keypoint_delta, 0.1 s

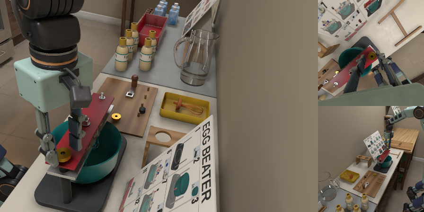R -123 374 342, 0 100 0, -58 0 -81, 41. Base. Camera 1380, 9 59 80, 99 -15 0

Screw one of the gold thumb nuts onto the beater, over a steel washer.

R499501499489500507513500494 B500500500
